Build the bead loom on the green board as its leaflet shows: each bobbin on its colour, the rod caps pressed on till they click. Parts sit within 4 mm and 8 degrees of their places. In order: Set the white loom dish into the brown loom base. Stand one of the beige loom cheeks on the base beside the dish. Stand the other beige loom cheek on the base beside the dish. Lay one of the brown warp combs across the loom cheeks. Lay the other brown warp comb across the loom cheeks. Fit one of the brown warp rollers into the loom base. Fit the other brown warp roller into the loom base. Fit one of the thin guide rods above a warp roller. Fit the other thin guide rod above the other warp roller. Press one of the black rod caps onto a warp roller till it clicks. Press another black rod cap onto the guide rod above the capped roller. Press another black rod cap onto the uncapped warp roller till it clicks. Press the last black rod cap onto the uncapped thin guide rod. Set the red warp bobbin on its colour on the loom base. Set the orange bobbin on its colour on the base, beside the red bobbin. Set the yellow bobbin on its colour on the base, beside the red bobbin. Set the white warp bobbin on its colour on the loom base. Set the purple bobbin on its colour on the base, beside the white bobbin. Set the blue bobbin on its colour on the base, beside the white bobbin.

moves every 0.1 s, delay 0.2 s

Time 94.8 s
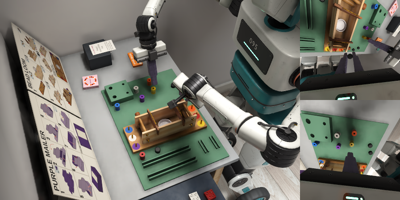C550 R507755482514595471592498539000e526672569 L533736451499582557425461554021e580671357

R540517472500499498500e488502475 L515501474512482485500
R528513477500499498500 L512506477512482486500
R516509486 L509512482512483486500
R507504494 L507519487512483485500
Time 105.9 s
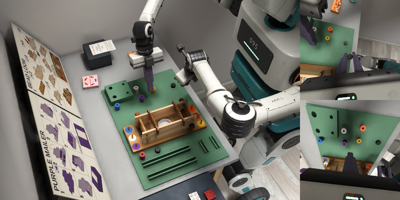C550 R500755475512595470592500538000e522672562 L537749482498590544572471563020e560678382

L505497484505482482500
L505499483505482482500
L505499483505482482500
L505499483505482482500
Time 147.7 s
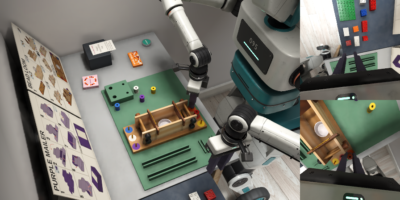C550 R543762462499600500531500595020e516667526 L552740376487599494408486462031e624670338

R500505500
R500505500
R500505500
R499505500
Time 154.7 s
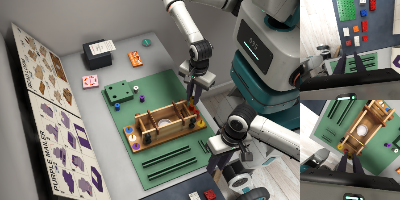C550 R543746451500600501421499561020e517663522 L552740376487599494408486462031e624670339

R513528488499492500500
R505518495
R501508499
hold
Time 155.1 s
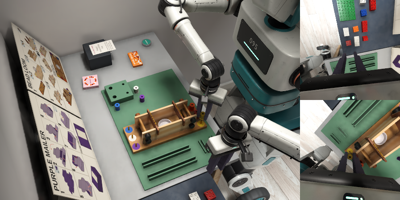C550 R552759443500600501411499546020e518669507 L552740376487599494408486462031e624670339

hold
hold
R500502500
R499504499
R499505499
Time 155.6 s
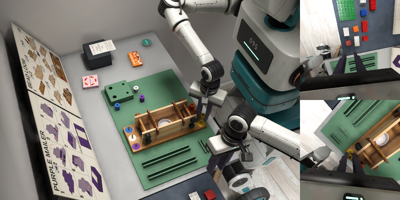C550 R552760443500600500411500547020e518670506 L552740376487599494408486462031e624670338

R500505500
R500505500
R500505500
R500505500
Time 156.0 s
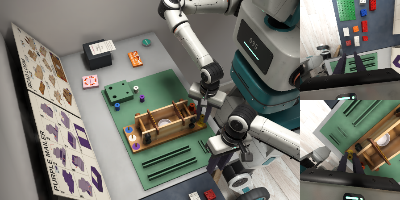C550 R552762443500600500412500547020e518672506 L552740376487599494408486462031e624670338

R500505500
R500505500
R500505500
R500504500
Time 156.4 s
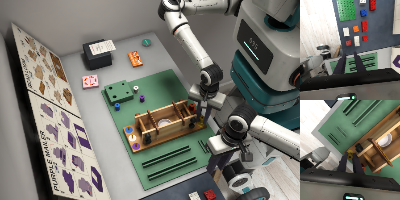C550 R551764443500600500411500547020e518673505 L552740376487599494408486462031e624670338

R500504500
R499505500
R499505500
R500503500
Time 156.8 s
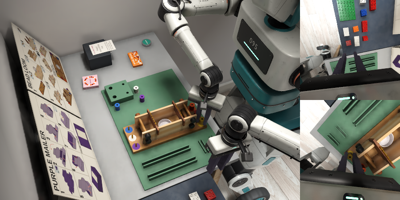C550 R551766443500600500411500547020e518674505 L552740376487599494408486462031e624670338

hold
hold
R500501500500499499511
hold
hold
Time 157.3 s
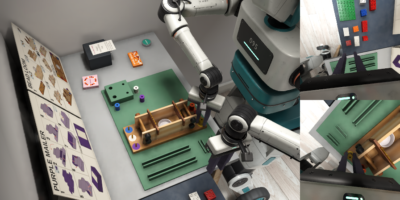C550 R551767443500600500412500547020e518675505 L552740376487599494408486462031e624670338

hold
hold
hold
R500495500
R500486500
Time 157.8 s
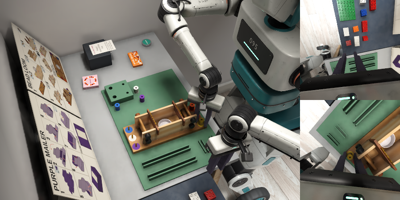C550 R551768443500600500411500546031e518675505 L552740376487599494408486462031e624670338

R498476502500501501500
R494469504499503501500
R486462509499506501500
R477455515499510501500
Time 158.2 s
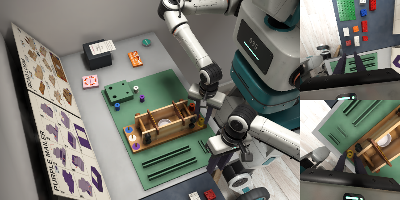C550 R551762443500600500411500546031e518672507 L552740376487599494408486462031e624670338

R469457522498512502500e500475541
R460466528498512502500e501481547
R454478532499512502500
R451490534499512502500
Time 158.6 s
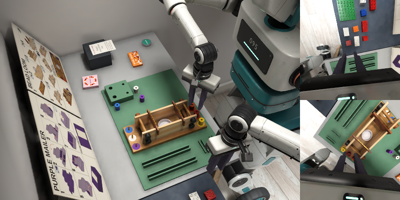C550 R541744449497600497418499558031e518662520 L552740376487599495408486462031e624671338

R449497535499512502500
R449500536498512502500
R449502536498511503500
R449505535499512503500e508505532
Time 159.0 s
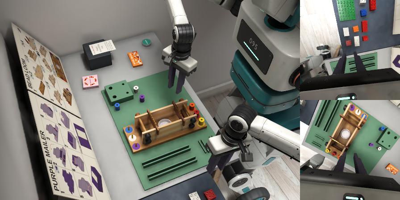C550 R520738464494600495430499572031e518661541 L552740376487599495408486462031e624671338

R451513533499512503500
R455524530498513503500
R462537527498513502500
R470545521499512503500
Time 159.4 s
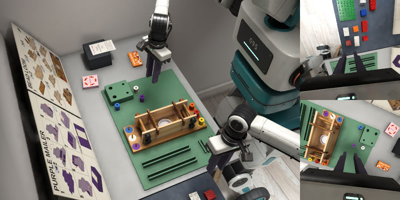C550 R498740479490599493444500583031e521665556 L552740376487599495408486462031e624671338

R479544514499509503500
R488534508499505502500
R494521504
R498509501500501501500
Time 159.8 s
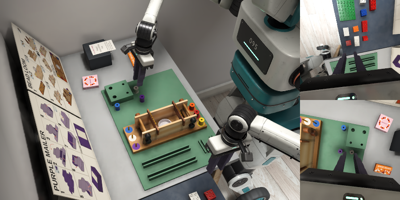C550 R485758489486599493459500591031e522675561 L552740376487599495408486462031e624671338

hold
hold
hold
R501508499
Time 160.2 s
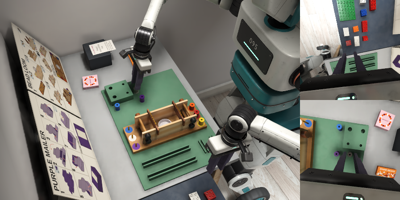C550 R483764490485599493462500592031e521677561 L552740376487599494408486462031e624671339

R501517499
R501519500
R500514500e499502498
R500507500
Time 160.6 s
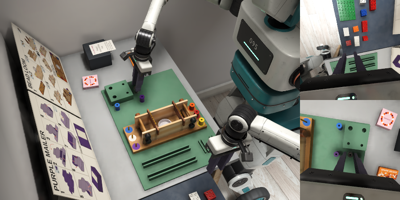C550 R483767490485599493462500592031e521679560 L552740376487599494408486462031e624671339

R500502500
hold
hold
R500500500500500501478
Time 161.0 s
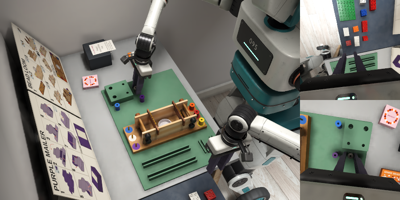C550 R483771490484599493462500592031e520680560 L552740376487599494408486462031e624671339

hold
hold
hold
hold
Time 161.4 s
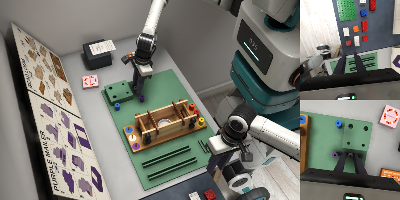C550 R483771490484598493462500592022e520680560 L552740376487599494408486462031e624671339

hold
R500498500
R500491500
R500482499
R500474496500499499500
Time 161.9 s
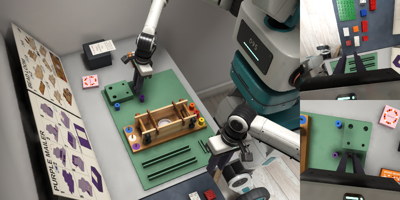C550 R483771490484598493462500592020e520679560 L552740376487599494408486462031e624671339

R499467491500498499500
R499459482500496500500
R499455472500494500500
R498462460500493500500
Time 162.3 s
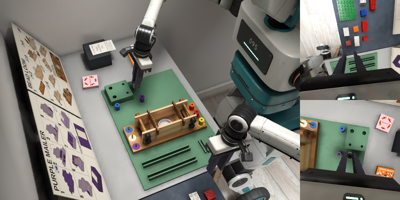C550 R483758487484598493460500592020e521675560 L552740376487599494408486462031e624671339

R498473450500493500500e489485456
R498486444500493500500
R497494442500493501500
R497499441500493501500
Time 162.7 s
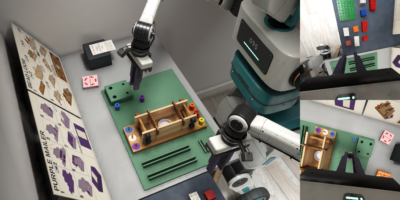C550 R482743468485599491450500587020e518668547 L552740376487599494408486462031e624670339

R497501441499494501500
R498504441499494501500
R498510444499493501500
R498524457499493501500
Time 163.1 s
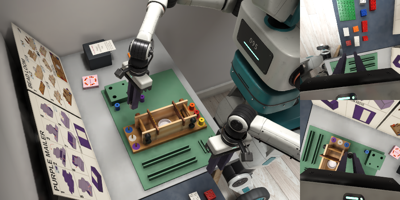C550 R482743442487599490442500581020e515669522 L552740376487599494408486462031e624670339

R498536473499493501500
R498536487499495501500
R498527497
R499514501
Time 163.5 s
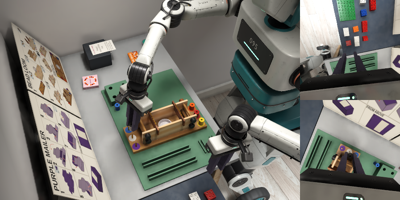C550 R481754426488599489434500575020e519677503 L552740376487599494408486462031e624670339

R500505501
hold
hold
R500501500
R500503501500499500500
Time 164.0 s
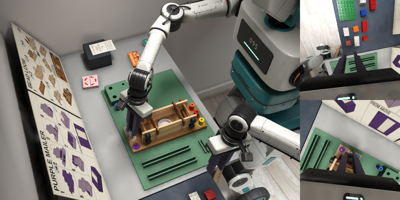C550 R481759425487598488433500574020e519681502 L552740376487599494408486462031e624670338

R501505501
R500506501
R500506500
R500506499
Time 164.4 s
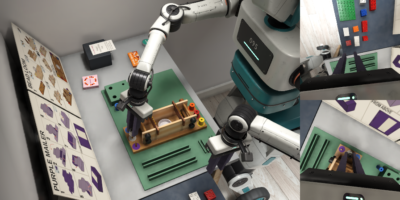C550 R481761426487598488432500574020e518682502 L552740376487599494408486462031e624670338

R500506500
R500505500
R500505500
R500505500
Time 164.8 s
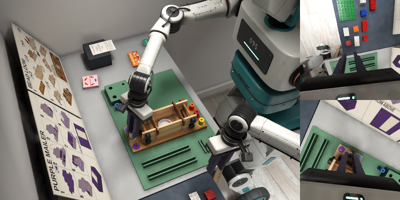C550 R481763426487598488432500574020e519683502 L552740376487599494408486462031e624670338

R500505500
R500505500
R500506500
R500506500
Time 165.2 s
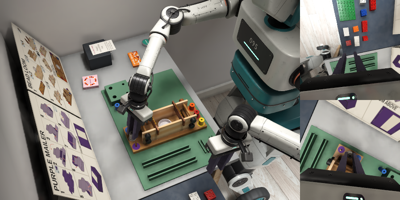C550 R481765426487598488433500574020e519685502 L552740376487599494408486462031e624670338

R500504500
hold
hold
R500501500500500500511
hold
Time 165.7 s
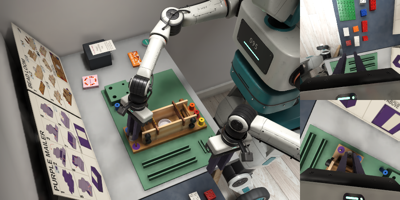C550 R481767426487598488433500574020e519686501 L552740376487599494408486462031e624670338

hold
R500501500
R500495500
R500487500
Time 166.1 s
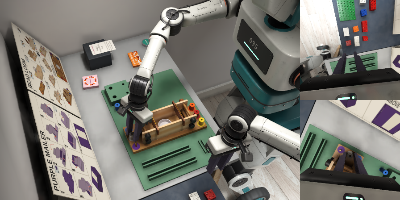C550 R481767426487598488433500574031e519686501 L552740376487599494408486462031e624670338

R500477500500501500500
R500469500500503501500
R500461506500508502500e499473509
R501455516499514503500e497467520
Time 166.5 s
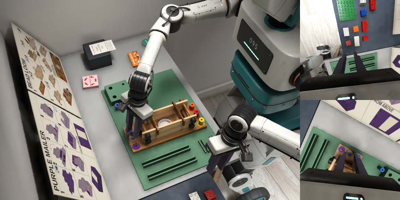C550 R481760426487598488433500575031e519683502 L552740376487599494408486462031e624670338

R504461531498517503500e495467535
R508477547498518503500e494475549
R510491557499517503500e496483555
R511498560499516503500e500487556
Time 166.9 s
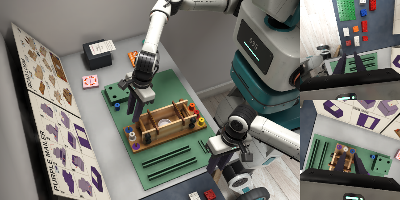C550 R482743435479597490451499587031e517670511 L552740376487599495408486462031e624670338

R511506560499516503500
R511514559499516503500
R509526551500516503500
R507540539500516503500
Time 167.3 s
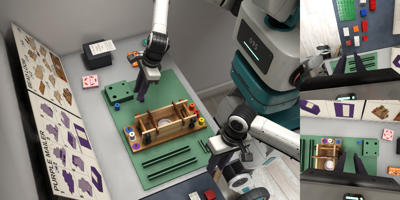C550 R487743461471595493474499596031e517664536 L552740376487599495408486462031e624670338

R505543526500513502500
R503534514500508501500
R502520506
R501509502500501500500
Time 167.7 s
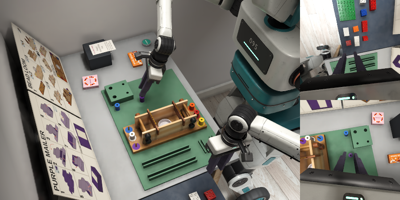C550 R490759476466594499494500600031e518669548 L552740376487599495408486462031e624671338

hold
hold
hold
R500509500
R499518500
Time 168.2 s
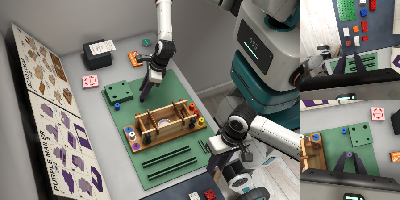C550 R490763477466594499496500600031e517672548 L552740376487599494408486462031e624670339

R499520500e498506496
R500516500
R500508499
hold
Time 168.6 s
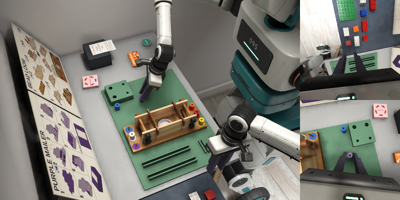C550 R490769477466594499496499600031e516674546 L552740376487599494408486462031e624671338

hold
R500500500500500500478
hold
hold
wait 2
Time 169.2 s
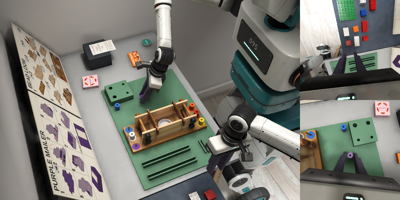C550 R490771477466594499496500600031e516675545 L552740376487599494408486462031e624671339

hold
R500498500
R500491500
R500483500
R500475497500499500500
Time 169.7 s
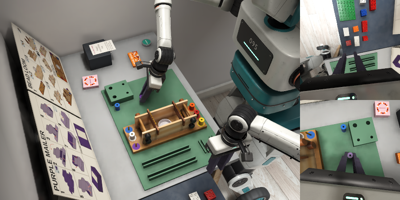C550 R490771477466594499496500600020e516675545 L552740376487599494408486462031e624671339

R500468492500498500500
R499460484500496500500
R498456474500494500500
R497461463500493500500
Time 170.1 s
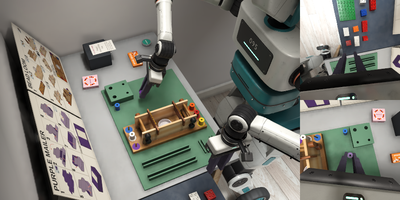C550 R490760475466594498495500600020e517670547 L552740376487599494408486462031e624671339

R496472453500492500500
R496484446500492500500e498493455
R495493444500493501500
R495498442499494501500
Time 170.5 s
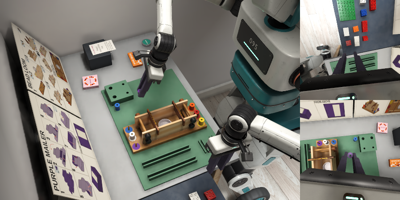C550 R489744460467594495484500599020e517664536 L552740376487599494408486462031e624671339

R496501442499494500500
R495504443499493501500
R495510446499492501500
R497524459499492501500
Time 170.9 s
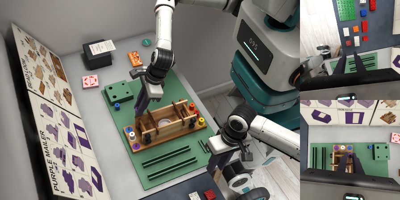C550 R487742435468594492475499597020e518665513 L552740376487599494408486462031e624671339

R498536474499493501500
R498535488
R498526497499498501500
R499514501
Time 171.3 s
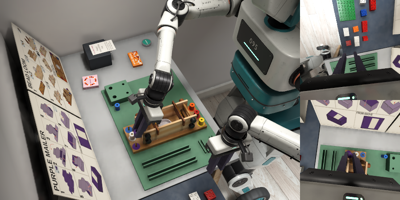C550 R486751416469594488464500593020e521674497 L552740376487599494408486462031e624671339

hold
hold
hold
R500501500
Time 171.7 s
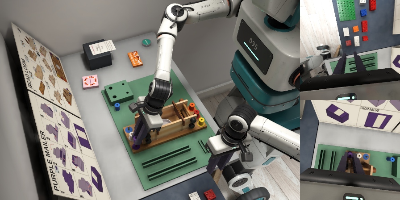C550 R486758416468594487462500593020e521678496 L552740376487599494408486462031e624671339

R499503500
R499505500500499499500
R499505500
R499505500
R500505500
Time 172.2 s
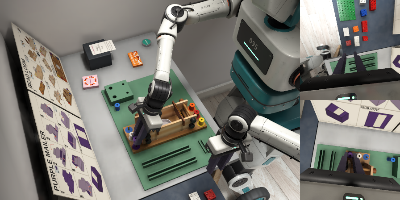C550 R485760416469594487462500592020e521679496 L552740376487599494408486462031e624671339

R500505500
R500505500
R500506500
R500506500
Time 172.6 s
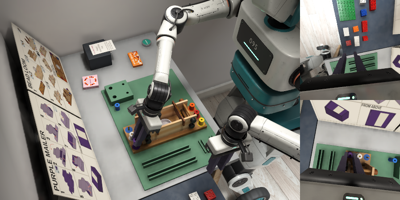C550 R485762416469594487462500592020e521680496 L552740376487599494408486462031e624671339

R500505500
R500505500
R500505500
R500505500
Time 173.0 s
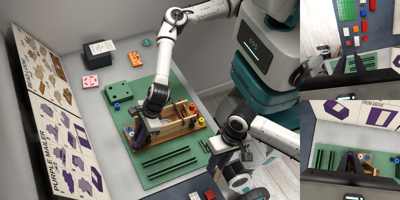C550 R485764416469594487462500592020e521682496 L552740376487599494408486462031e624671339

R500505500
hold
hold
hold
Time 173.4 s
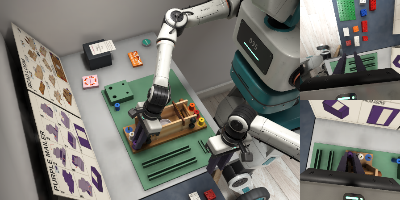C550 R485766416469594487462500592020e521683495 L552740376487599494408486462031e624671339

hold
R500502500500500500511
hold
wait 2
R500495500
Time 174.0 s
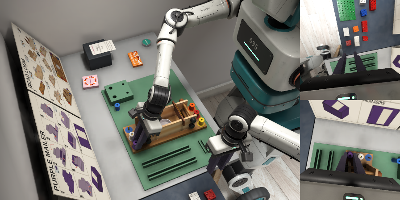C550 R485767416469594487462500592032e521683495 L552740376487599494408486462031e624671339

R500487500
R499479501500502500500
R498473504500505499500
R496469509500511498500
